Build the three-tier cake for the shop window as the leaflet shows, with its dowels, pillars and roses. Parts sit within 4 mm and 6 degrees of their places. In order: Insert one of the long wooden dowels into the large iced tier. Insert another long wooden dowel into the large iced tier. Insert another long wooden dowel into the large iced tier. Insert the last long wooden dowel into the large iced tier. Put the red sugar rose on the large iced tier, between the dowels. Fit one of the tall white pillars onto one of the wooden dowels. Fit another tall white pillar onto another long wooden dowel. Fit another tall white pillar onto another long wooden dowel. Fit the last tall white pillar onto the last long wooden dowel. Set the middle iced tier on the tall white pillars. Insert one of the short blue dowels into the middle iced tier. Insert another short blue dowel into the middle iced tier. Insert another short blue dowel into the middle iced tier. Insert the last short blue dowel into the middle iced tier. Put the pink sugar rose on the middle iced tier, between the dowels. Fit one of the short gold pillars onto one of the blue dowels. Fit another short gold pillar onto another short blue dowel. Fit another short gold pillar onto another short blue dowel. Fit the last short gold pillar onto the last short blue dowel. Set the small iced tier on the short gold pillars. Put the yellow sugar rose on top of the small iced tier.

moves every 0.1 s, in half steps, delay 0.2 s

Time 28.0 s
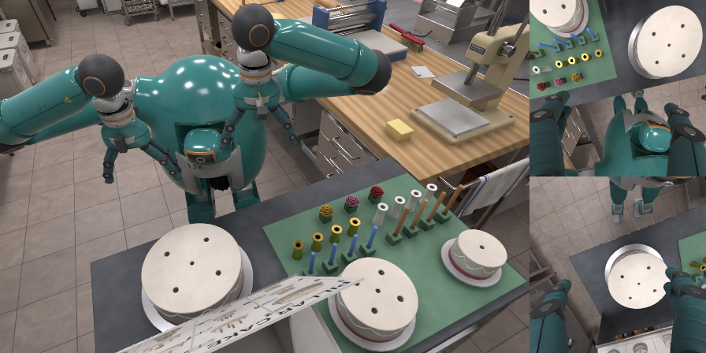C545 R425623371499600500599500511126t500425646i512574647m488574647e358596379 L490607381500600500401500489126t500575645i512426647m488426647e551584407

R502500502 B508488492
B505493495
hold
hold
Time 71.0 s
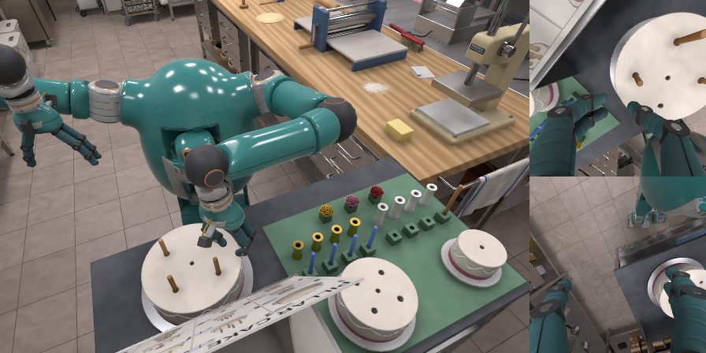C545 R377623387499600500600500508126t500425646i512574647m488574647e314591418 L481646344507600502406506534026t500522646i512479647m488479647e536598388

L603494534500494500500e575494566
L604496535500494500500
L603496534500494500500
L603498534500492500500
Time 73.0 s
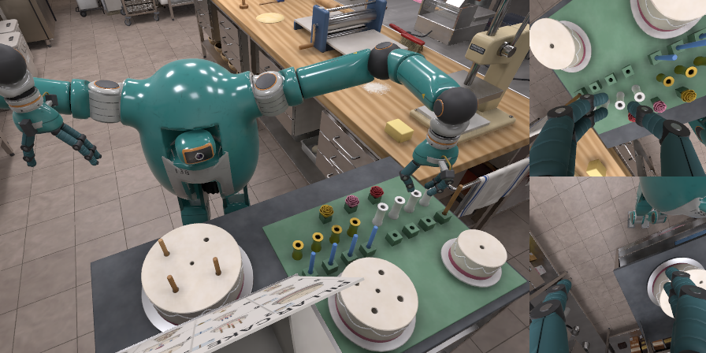C545 R377623388499600500600501508126t500425646i512574647m488574647e314591418 L598644384503600500400503507026t500522646i512479647m488479647e578598455

L597512532501494498500
L586516528
L561522520501498498500
L534526511
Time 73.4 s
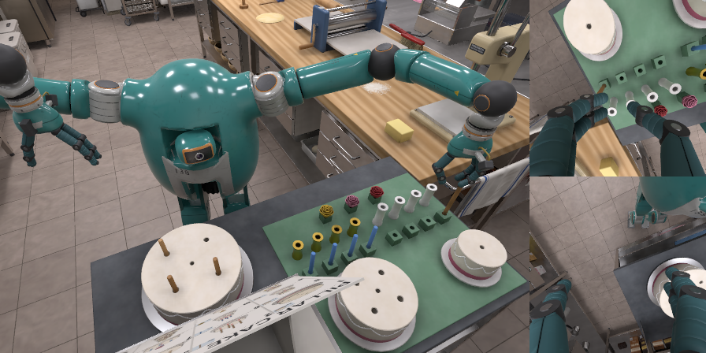C545 R377623388499600500600501508126t500425646i512574647m488574647e314591418 L619647391503600501400503503026t500522646i512479647m488479647e578600452

L513518505
L504504501
hold
hold
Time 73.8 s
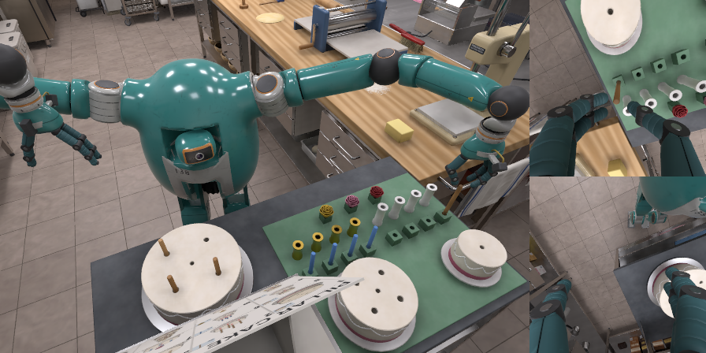C545 R377623388499600500600501508126t500425646i512574647m488574647e314591418 L626651393503600501400503503026t500522646i512479647m488479647e579601451

hold
hold
L497518501t500494500i500505500m500505500
L496538500
L497552501499500502500t500494500i500505500m500505500
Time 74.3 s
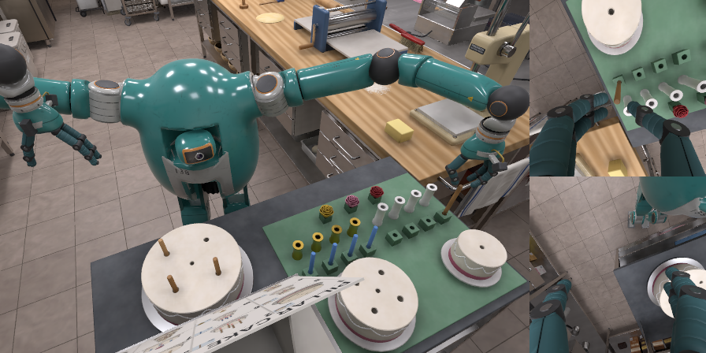C545 R377623388499600500600501508126t500425646i512574647m488574647e314591418 L626652393503600501400503502024t500521646i512480647m488480647e579601452

L499556502497500501500t500494500i500505500m500505500
L497550501t500494500i500505500m500505500
L499538502t500494500i500505500m500505500
L500520500t500494500i500505500m500505500
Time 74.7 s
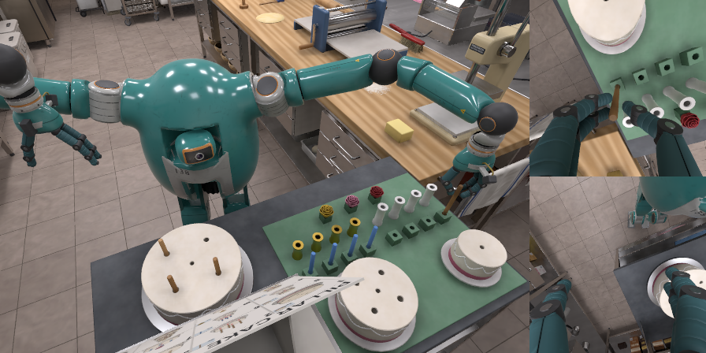C545 R377623387499600500600501508126t500425646i512574647m488574647e314591418 L626664393503600500400503502010t500513646i512486647m488486647e579602453

Lt500494500i500505500m500505500
Li500505500m500505500
Lt500500499i500506500m500506500
Lt500496498i500503499m500503499
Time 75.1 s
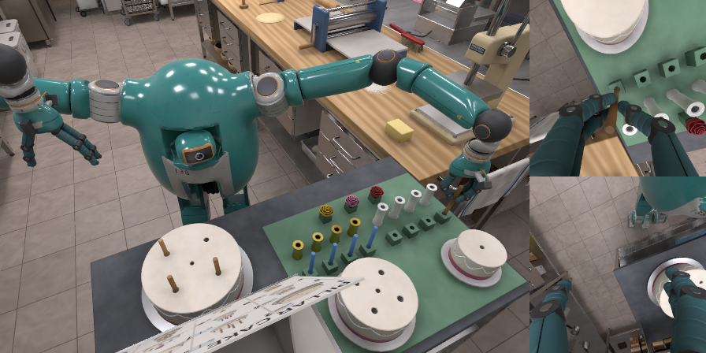C545 R377623388499600500600501508126t500425646i512574647m488574647e314591418 L626666393503600500400503502000t500507646i512491647m488491647e579603453

Lt500496498
hold
hold
L500482500
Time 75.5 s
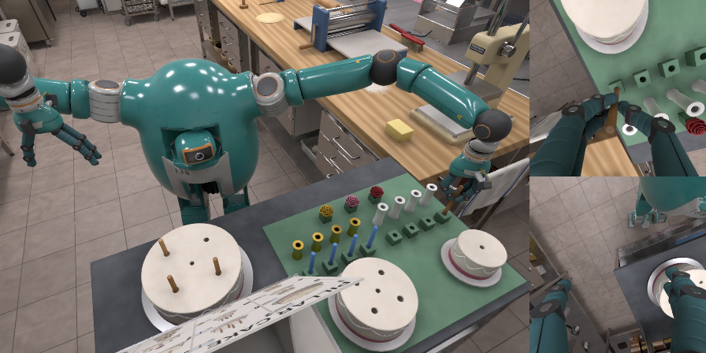C545 R377623388499600500600501508126t500425646i512574647m488574647e314591418 L626666393503600500400503502000t500508646i512492647m488492647e579603453

L500464500
L496452499
L490448498
L468450494
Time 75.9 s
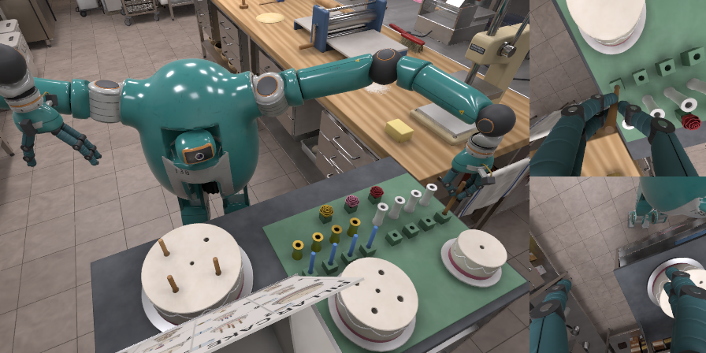C545 R377623388499600500600501508126t500425646i512574647m488574647e314591418 L625660393503600500400503502000t500507646i512491647m488491647e579602453

L442456490
L420460485
L408462483
L402466481
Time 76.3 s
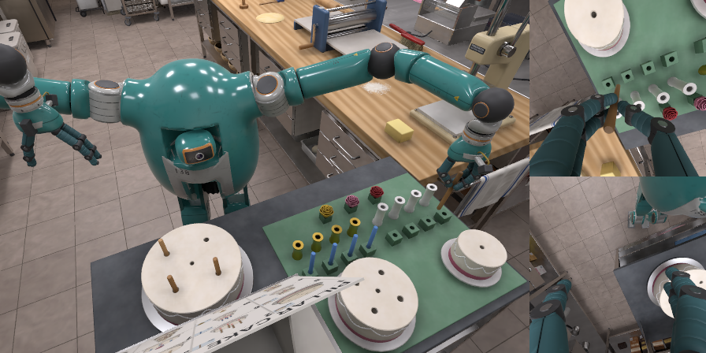C545 R377623388499600500600501508126t500425646i512574647m488574647e314591418 L614649391503600500400503502000t500507646i512491647m488491647e578598457

L402468481499498502500
L400468482
L400470482
L398478481
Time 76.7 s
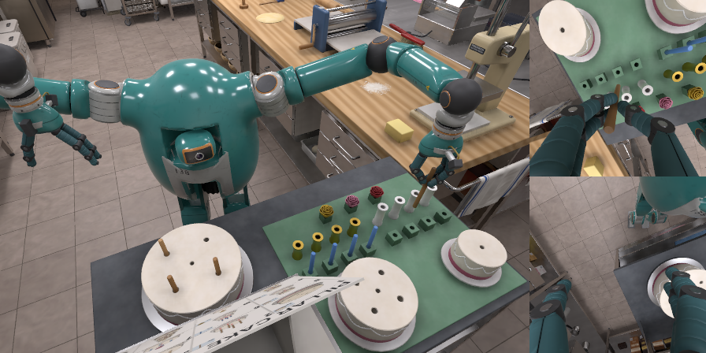C545 R377623387499600500600501508126t500425646i512574647m488574647e314591418 L595643388504600500400504502000t500507646i512491647m488491647e577597460

L398486481
L398492481
L396494480
L396494480
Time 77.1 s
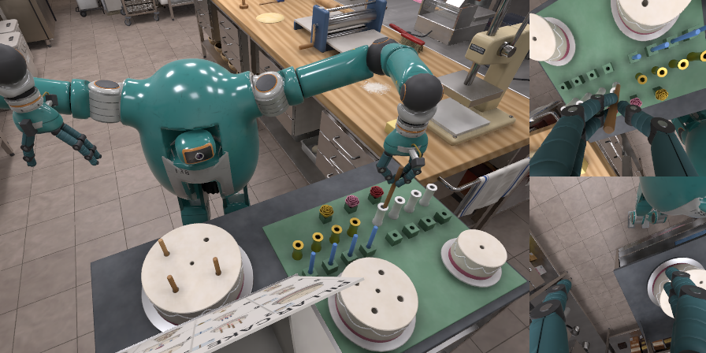C545 R377623388499600500600501508126t500425646i512574647m488574647e314591418 L572638384504600500400504502000t500507646i512491647m488491647e577597457

L396494480499500502500e496502451
L396496480
L396494480
L396498480
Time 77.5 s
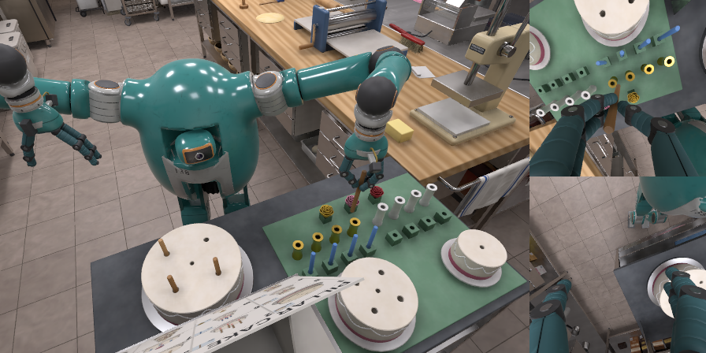C545 R377623388499600500600501508126t500425646i512574647m488574647e314590418 L546637379504600500400504502000t500507646i512491647m488491647e577598444

L396496480499500502500
L395496482e471496422
L395496482
L395498482
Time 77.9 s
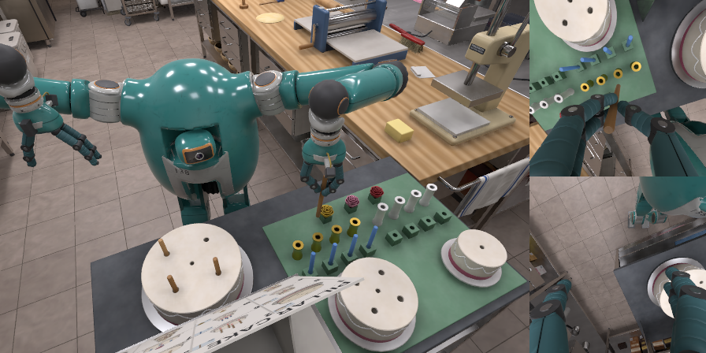C545 R377623387499600500600501508126t500425646i512574647m488574647e314591418 L523636375503600500400503502000t500507646i512491647m488491647e572598426

L398498481
L398498481
L398500481
L396500480e430488431
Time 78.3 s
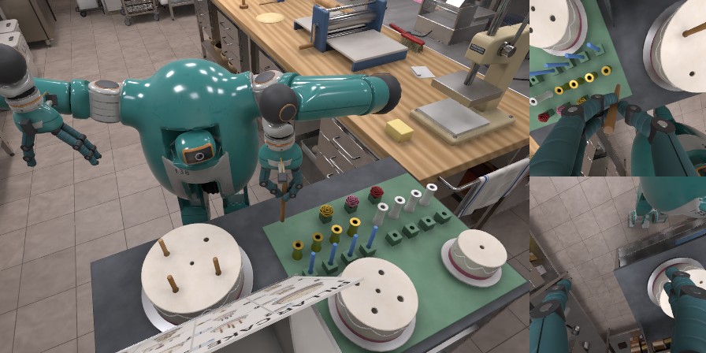C545 R377623388499600500600501508126t500425646i512574647m488574647e314591418 L503636371504600500400504502000t500507646i512491647m488491647e564598412

L398500481e426486438
L395502482499500502500e420490442
L397504483
L402508482
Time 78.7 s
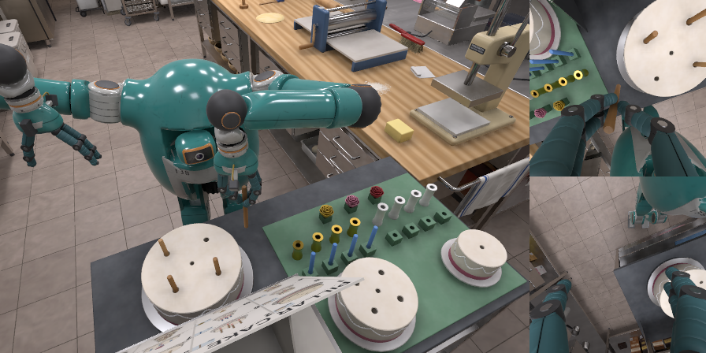C545 R377623388499600500600501508126t500425646i512574647m488574647e314591418 L478636366503600500400503502000t500507646i512491647m488491647e543595393

L412512484
L436518488
L462522493
L484516498
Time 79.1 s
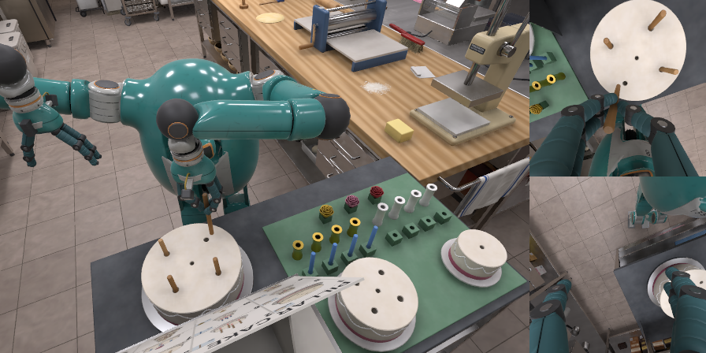C545 R377623387499600500600501508126t500425646i512574647m488574647e314591418 L460638363503600500400503502000t500507646i512491647m488491647e529595386

hold
hold
hold
L500502500501500496500
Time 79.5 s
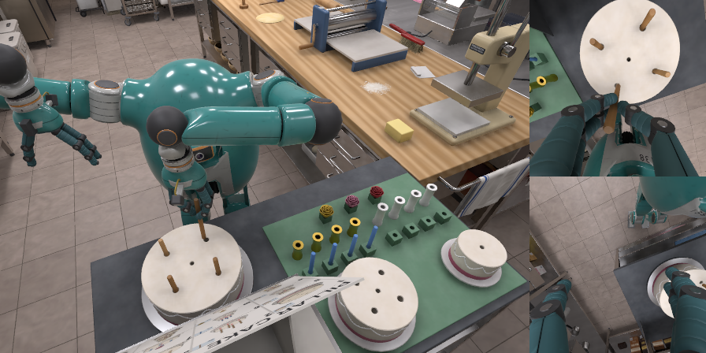C545 R377623388499600500600501508126t500425646i512574647m488574647e314591418 L457640363503600500400503502000t500507646i512491647m488491647e525596383

L500506500503500493500
L500510500
L500512500
L500514500
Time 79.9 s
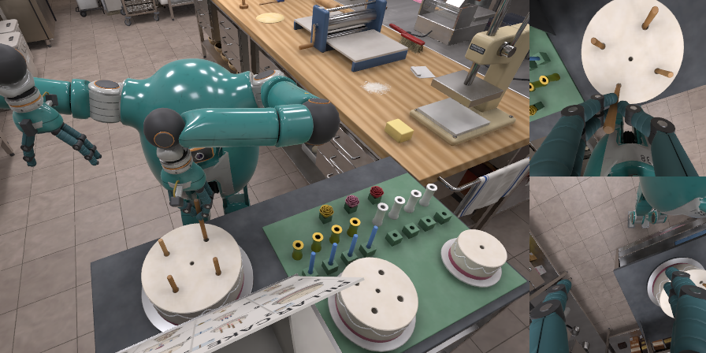C545 R377623388499600500600501508126t500425646i512574647m488574647e314591418 L457641363506600501400506502000t500507646i512491647m488491647e524596383

L500518500
L500528500
L500536500
L500542500
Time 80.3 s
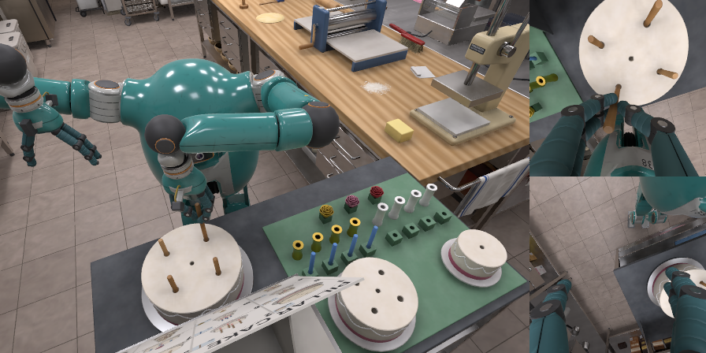C545 R377623388499600500600501508126t500425646i512574647m488574647e314591418 L457646363506600501400506502000t500507646i512491647m488491647e524599382

L500544500
L499542502
L500542500
L500542500502502501500
